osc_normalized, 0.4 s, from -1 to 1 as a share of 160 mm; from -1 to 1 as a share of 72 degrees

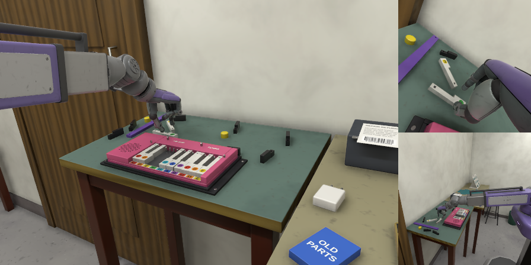R 761 24 902, 13 -3 -99, 96 -23 13, 11, tips 15 26 122, 15 69 123, 6 36 87, -9 32 78, -18 32 70. Base. Camera 31 -453 1214, 83 42 -37, 43 -90 -7

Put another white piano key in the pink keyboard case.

[0.000, -0.002, -0.106, 0.000, 0.000, -0.007, 0.75, 0.000, 0.000, 0.000, 0.000, 0.000, 0.000, 0.000, 0.000, 0.000, 0.000, 0.000, 0.000, 0.000, 0.000, 0.000, 0.000, 0.000, 0.000]
